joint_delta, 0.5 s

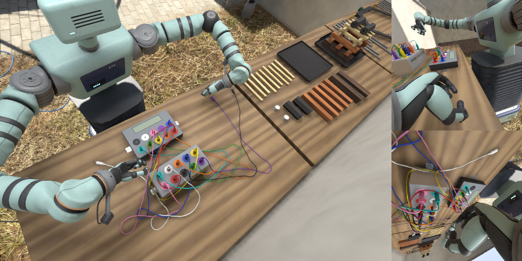R joints 95 71 -59 88 -56 79 -29, 592 -107 1030, 41 91 -10, -68 24 -70, 10, tips 14 23 90, 15 56 91, 6 36 62. L joints 86 95 -80 92 -66 109 85, 416 349 872, -58 -9 -81, -16 99 0, 11, tips 14 -23 90, 14 -56 91, 6 -37 62. Torso joints 120. Base. Camera 758 -167 1584, -25 41 -88, 68 72 14

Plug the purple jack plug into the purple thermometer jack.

R504496498501497496508501t500500500i499501500m500500500 L497500498494499504489499t500500500i499500500m500500500 B500527471
